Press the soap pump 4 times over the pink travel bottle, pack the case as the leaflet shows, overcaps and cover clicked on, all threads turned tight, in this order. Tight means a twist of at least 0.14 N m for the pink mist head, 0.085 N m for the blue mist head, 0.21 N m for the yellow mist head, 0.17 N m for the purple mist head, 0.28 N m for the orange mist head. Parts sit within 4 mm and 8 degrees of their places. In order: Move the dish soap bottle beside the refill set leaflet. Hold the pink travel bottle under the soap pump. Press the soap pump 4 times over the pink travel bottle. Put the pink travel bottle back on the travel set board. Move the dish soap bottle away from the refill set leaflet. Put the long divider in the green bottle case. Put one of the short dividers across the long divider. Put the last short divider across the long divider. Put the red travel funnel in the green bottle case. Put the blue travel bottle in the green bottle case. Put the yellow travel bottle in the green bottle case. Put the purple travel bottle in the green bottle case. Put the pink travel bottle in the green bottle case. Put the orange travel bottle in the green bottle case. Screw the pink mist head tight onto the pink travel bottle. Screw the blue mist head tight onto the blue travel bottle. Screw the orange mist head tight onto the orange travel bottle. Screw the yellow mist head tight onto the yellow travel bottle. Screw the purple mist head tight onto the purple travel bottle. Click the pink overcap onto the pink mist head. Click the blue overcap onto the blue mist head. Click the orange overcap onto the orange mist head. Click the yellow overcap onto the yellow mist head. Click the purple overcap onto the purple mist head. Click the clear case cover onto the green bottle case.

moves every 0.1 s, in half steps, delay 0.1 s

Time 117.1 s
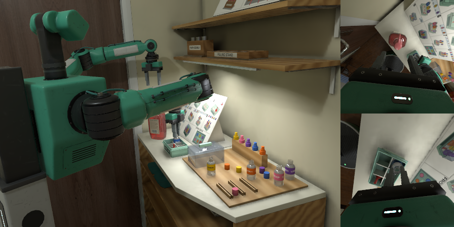C514 R499620596501600500558499582018e523542508 L472558640500600500590500457064e381514621

hold
hold
R500500498500500500512
R500496498
R500478498
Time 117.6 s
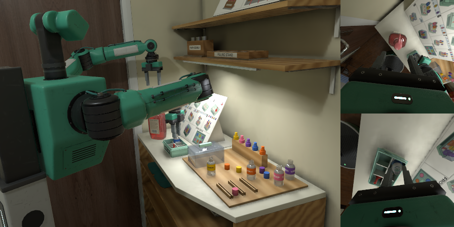C514 R499620596501600500558499582030e523542508 L472558640500600500590500457064e381514621

R504460491500500500510
R515458462
R527466432
R539478405500500502500
R546486390e557478409
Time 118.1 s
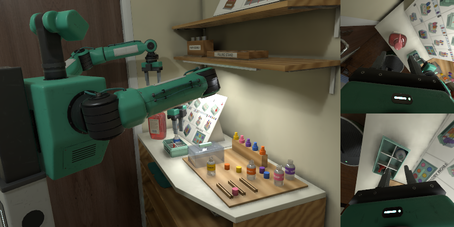C514 R505611583501600500557499582040e532536495 L472558640500600500590500457064e381514621

R547490385
R545490386
R545490386
R545490384500500502500
R547490385
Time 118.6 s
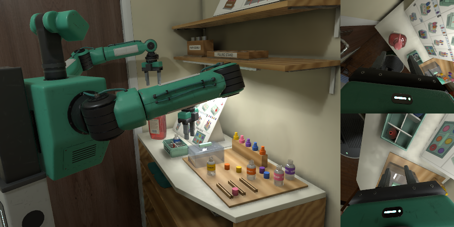C514 R518609552501600501557499582040e545531465 L472558640500600500590500457064e381514621

R547490385
R545490384e513498384
R545492388498500502500e506502387
R540492400e500508396
R534494413e494506409
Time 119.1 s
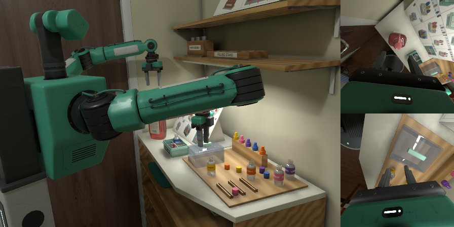C514 R530606523500600500557500582040e548532432 L472558640500600500590500457064e381514621

R525494438
R515494460
R506496481
hold
hold
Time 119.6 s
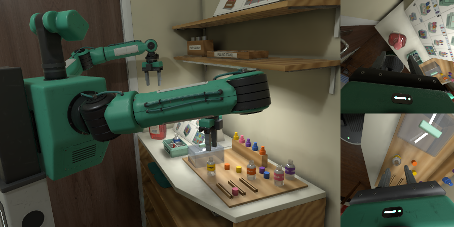C514 R535606513500600500557500582040e546533421 L472558640500600500590500457064e381514621

hold
hold
hold
hold
hold
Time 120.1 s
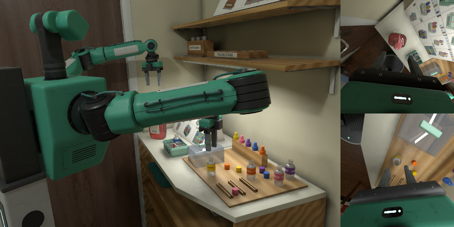C514 R535606513500600500557500582040e546533421 L472558640500600500590500457064e381514621

hold
R498498502
hold
hold
hold
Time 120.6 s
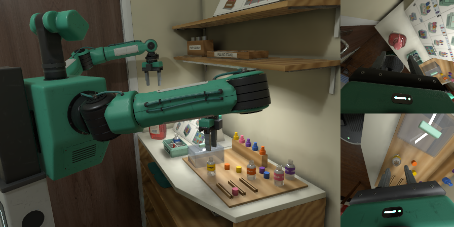C514 R535606513500600500557500582040e546533422 L472558640500600500590500457064e381514621

R496514497
R496532497
R496544497
R496546499
R498536500
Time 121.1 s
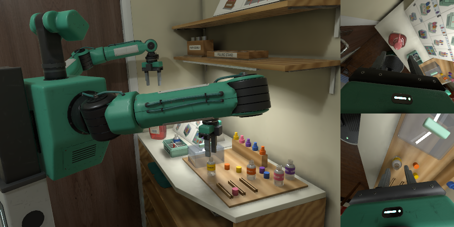C514 R534615513500600500557500582040e547536423 L472558640500600500590500457064e381514621

R498524500
R498512498
hold
hold
R498496500502500500473
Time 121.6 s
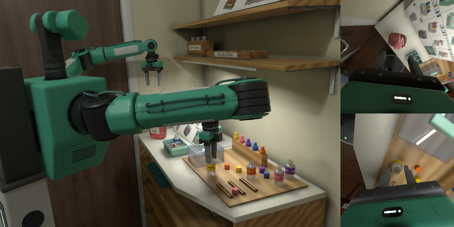C514 R534618513500600500557500582040e547538424 L472558640500600500590500457064e381514621

hold
hold
hold
hold
R498498500500500498494
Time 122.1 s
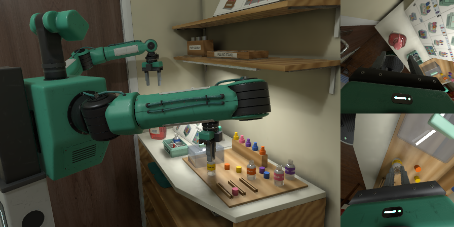C514 R534618513499600500557500582018e547538423 L472558640500600500590500457064e381514621

hold
hold
R498480500
R498458500e498480502
R495432505e497472506
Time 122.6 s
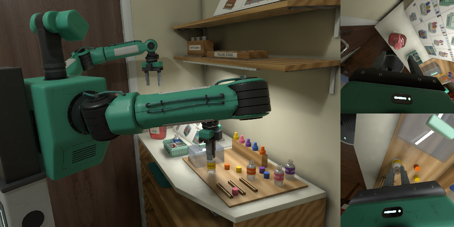C514 R534614513500600501557499582018e547536423 L472558640500600500590500457064e381514621

R491416519e497464516
R477420549
R465432581
R458448600
R453460605
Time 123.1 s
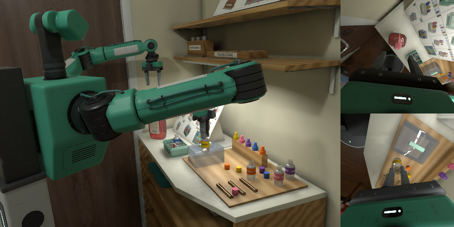C514 R527595529500600500557500582018e547526438 L472558640500600500590500457064e381514621

R451474605
R452486607e480484620
R452496609
R452506609
R452516607
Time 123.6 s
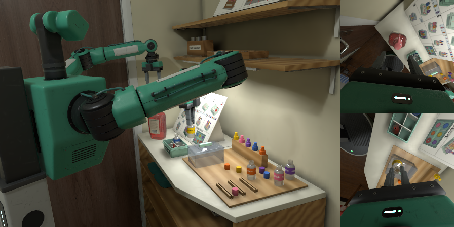C514 R514592560500600500557500582018e541523471 L472558640500600500590500457064e381514621

R455520604
R459524594502500498500
R463522579
R474518554
R486510534
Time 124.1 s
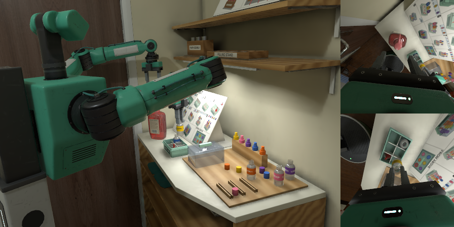C514 R503598583500600500557500582018e531528495 L472558640500600500590500457064e381514621

R496504513
R500500502
hold
hold
hold
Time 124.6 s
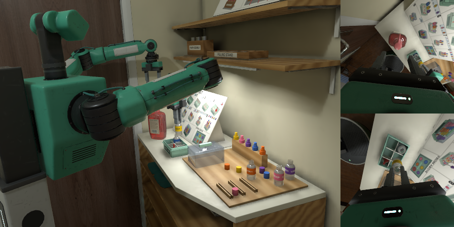C514 R502599586500600501557499582018e529528497 L472558640500600500590500457064e381514621

hold
hold
hold
hold
R501498494
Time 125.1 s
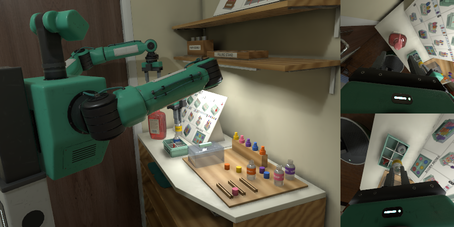C514 R502599586500600501557499582018e529528497 L472558640500600500590500457064e381514621

hold
hold
hold
R498516498
R498534498
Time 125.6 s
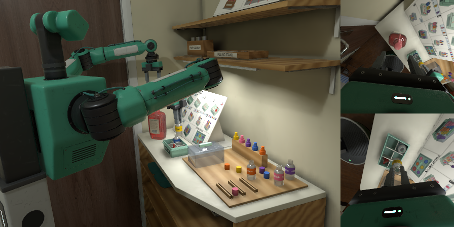C514 R503600585500600501557499582018e530529496 L472558640500600500590500457064e381514621

R500538498
R500532498
R498530498
R499530496502500500500
R501532496
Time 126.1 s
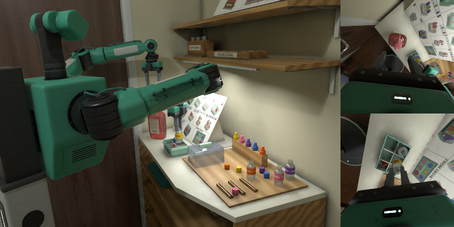C514 R502610586500600501557499582018e530534497 L472558640500600500590500457064e381514621

R501532496
R498530498
R498528498
R500524498
R500516498
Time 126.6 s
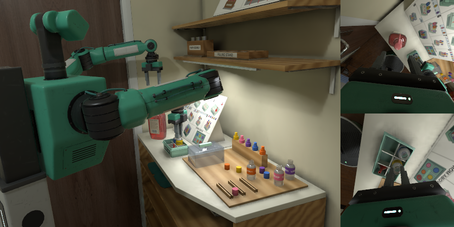C514 R503618586500600501557499582018e530539498 L472558640500600500590500457064e381514621

R501506496
Re497498504
hold
R498500498
hold
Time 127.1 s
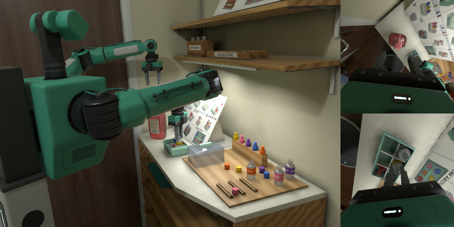C514 R503619585500600501557499582018e530539499 L472558640500600500590500457064e381514621

hold
R500498498500500500512
R502494498
R502478498
R505460493500496500510
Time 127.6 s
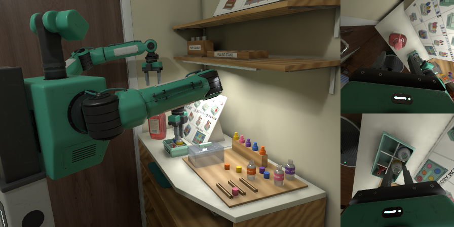C514 R503618586500600501557499582030e530538498 L472559640500600500590500457064e381514621

R525458474500476500500
R551466452500452502500
R573476434500430502500
R585484424500418502500
R590486421500414500500
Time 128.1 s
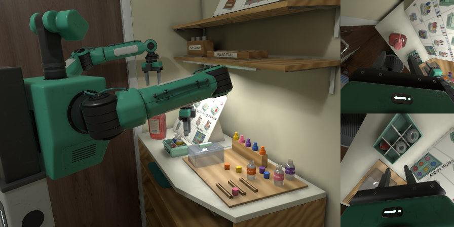C514 R518610572499600501511499599040e539535482 L472558640500600500590500457064e381514621

R588488420500414500500
R588488418500414502500
R592488417500416502500e523502415
R592490417500418500500
R592492419500420500500
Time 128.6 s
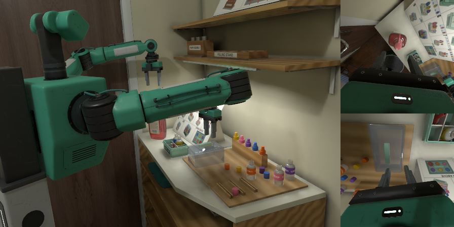C514 R544607550499600501436499577040e547536457 L472558640500600500590500457064e381514621

R590492419500424500500
R588494420500426500500
R583494425500420500500
R578496431500414500500e502504456
R575496432500414500500
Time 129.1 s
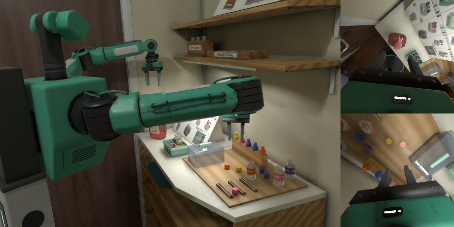C514 R568606530499600500401499511040e549538438 L472558640500600500590500457064e381514621

R577496433500414500500
R580498429500412500500
R582498427502412500500
R585498426502414500500
R585498424500414500500
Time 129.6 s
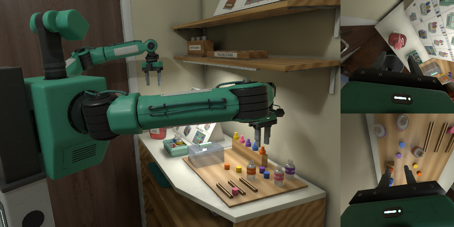C514 R591605510499600500424499435040e548541427 L472558640500600500590500457064e381514621

R578498431500422498500e498502487
R566498441502432498500
R546496458500450500500
R530498471498468500500
R512496488500484498500
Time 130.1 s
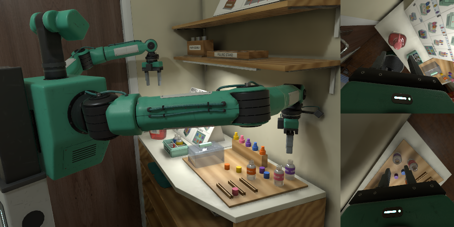C514 R608606496499600500470499405040e548542424 L472558639500600500590500457064e381514621

R503496496
hold
hold
hold
R496498499
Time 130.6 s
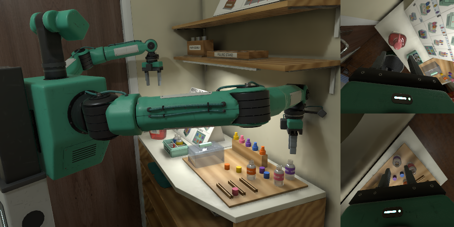C514 R608606495500600500472500404040e548542424 L472558640500600500590500457064e381514621

hold
hold
hold
hold
hold
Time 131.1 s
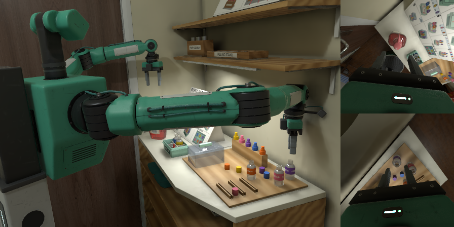C514 R608606495500600500472500404040e548542424 L472558640500600500590500457064e381514621

R495496503
hold
R496496501
hold
hold
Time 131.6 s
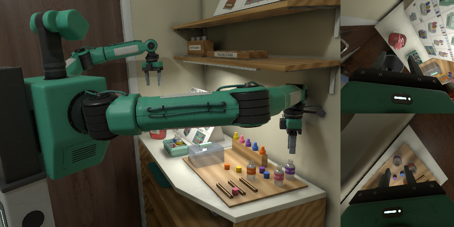C514 R608606496500600500472500404040e548542424 L472558640500600500590500457064e381514621

R496514499
R494532501
R494544501
R496544499
R498534500
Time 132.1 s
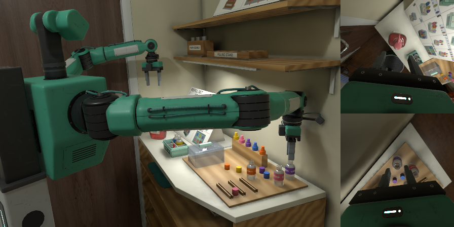C514 R607615496500600500472500404040e548546424 L472558640500600500590500457064e381514621

R498524500
R496510499
R496502499
hold
R496498499500500500473
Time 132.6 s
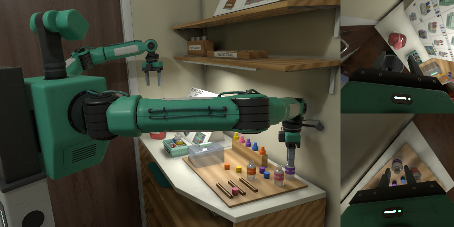C514 R607618496500600500472500404040e548547425 L472558640500600500590500457064e381514621

hold
R498496500
hold
hold
R496498499500500500494
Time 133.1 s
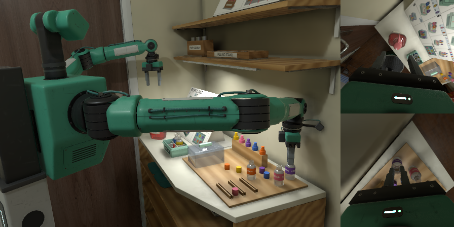C514 R607618496500600500472500404018e548547425 L472558640500600500590500457064e381514621

hold
hold
R498496500
R498492500
R496476501
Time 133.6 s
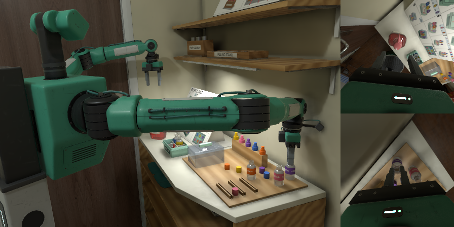C514 R607618496499600500472500404018e548547425 L472558640500600500590500457064e381514621

R491458504
R467446516
R437442533
R410454549e500476502
R394468558e501482508
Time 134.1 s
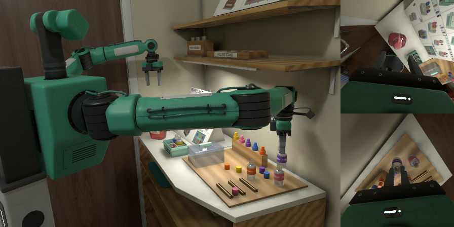C514 R595606503500600500472500404018e547542422 L472558639500600500590500457064e381514621

R387474563e501488514
R387476563e503484527
R387476563
R387476563
R387476563
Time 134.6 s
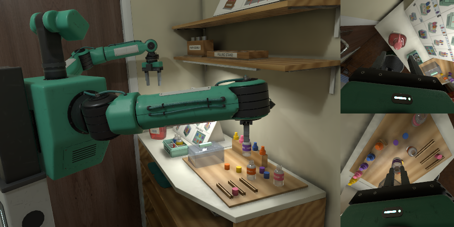C514 R565599520500600500472500404018e548538428 L472558640500600500590500457064e381514621

R387476563500500500500
R391476566e502482569
R392478568e498478577
R393480572e495480584
R397478577
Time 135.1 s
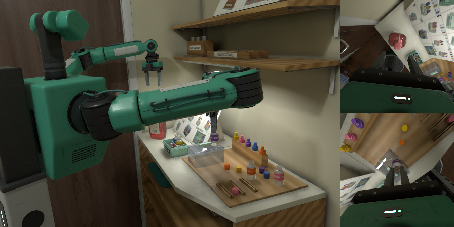C514 R535594539500600500472500404018e548532446 L472558640500600500590500457064e381514621

R404480582
R409486587
R419490597
R435494602e464496611
R446510594e462502601
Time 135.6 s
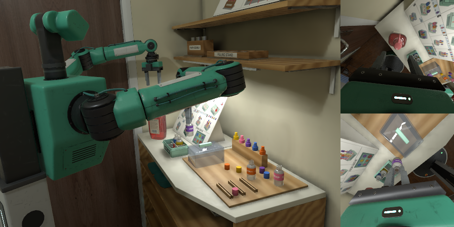C514 R512591564500600499472499404018e541530476 L472558640500600500590500457064e381514621

R460528574
R478538541
R494536511
R502520498
hold
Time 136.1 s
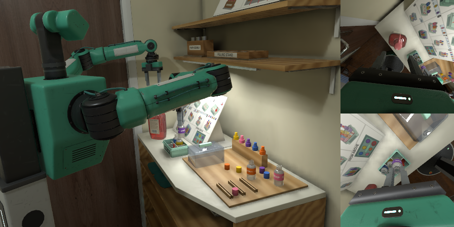C514 R506599575500600500472500404018e537534487 L472558640500600500590500457064e381514621

hold
hold
hold
hold
hold
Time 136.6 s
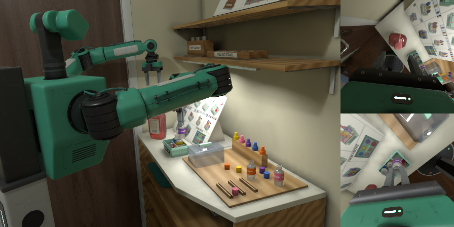C514 R506599575500600500472500404018e537534487 L472558640500600500590500457064e381514621

hold
hold
R501500494
hold
hold
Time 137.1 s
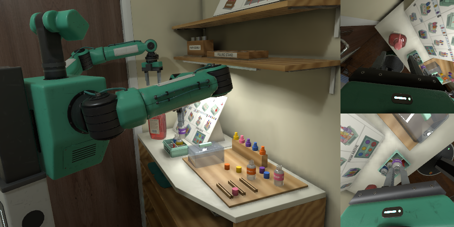C514 R506599575500600500472500404018e537534486 L472558640500600500590500457064e381514621

hold
R498516500
R498534500
R498538500
R500532498
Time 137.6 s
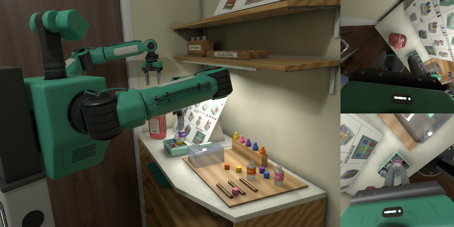C514 R506605575499600500472500404018e537537487 L472558640500600500590500457064e381514621

R498530498
R500528498
R500532498
R501534496
R498532498
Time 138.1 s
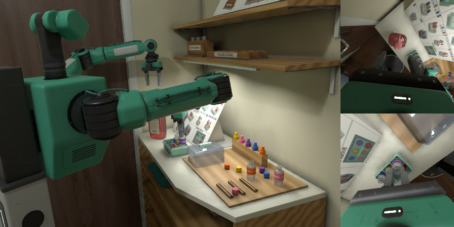C514 R506614575499600500472500404018e537542488 L472558640500600500590500457064e381514621

R500528498
R501522496
R499516496
R498508498
hold
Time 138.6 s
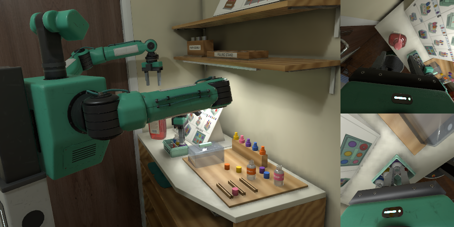C514 R506620575500600500472500404018e537545488 L472558640500600500590500457064e381514621

hold
hold
R500500498500500500512
R500494498
R500478498
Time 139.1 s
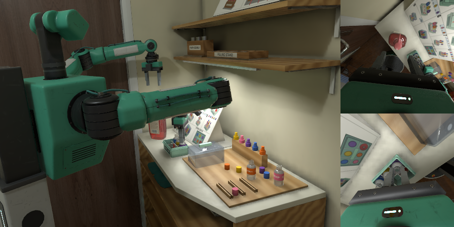C514 R506619575499600500472499404030e537545488 L472558640500600500590500457064e381514621

R503458492502500500510
R528454468
R555460441e527474440
R573468420
R581474409
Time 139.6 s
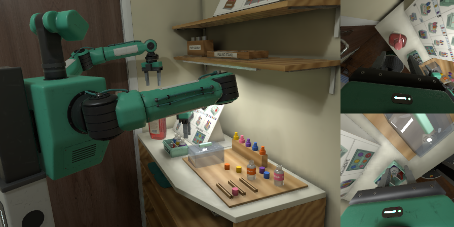C514 R517609564500600501472501404040e543538475 L472558640500600500590500457064e381514621

R586478406
R586480406
R586482408
R588486408e510498410
R586490408e504494409
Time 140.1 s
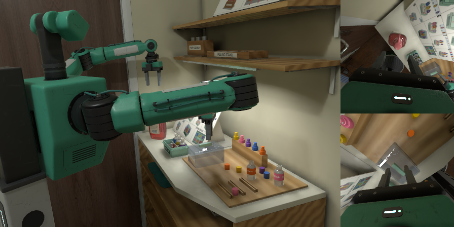C514 R541605539500600501472501404040e549537445 L472558640500600500590500457064e381514621

R586492406
R586494406
R588496408498500500500
R588500408
R586502408e489506437
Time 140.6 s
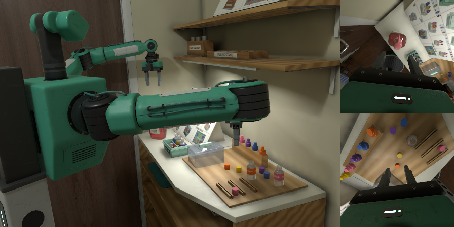C514 R566604513499600500472500404040e547540421 L472558640500600500590500457064e381514621

R584504407e489506447
R583504409e488508453
R578506417e490510464
R568504429e492508474
R548502448e496504487
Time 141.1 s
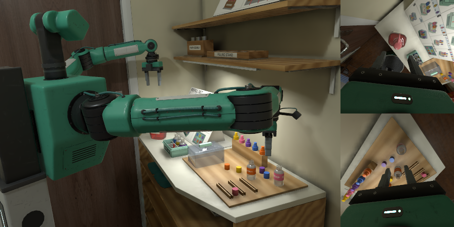C514 R589606490499600500472500404040e544541408 L472558639500600500590500457064e381514621

R529500465
R513498484
hold
hold
hold
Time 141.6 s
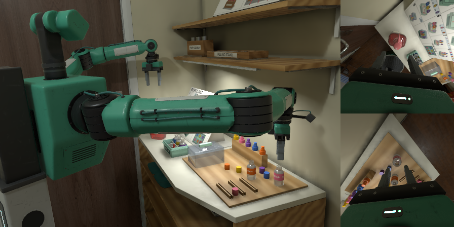C514 R593606485500600500472500404040e543542406 L472558640500600500590500457064e381514621

hold
hold
hold
hold
hold
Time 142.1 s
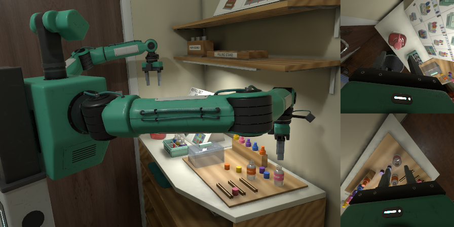C514 R593606485500600500472500404040e543542406 L472558640500600500590500457064e381514621

R496496501
R495496503
hold
hold
hold
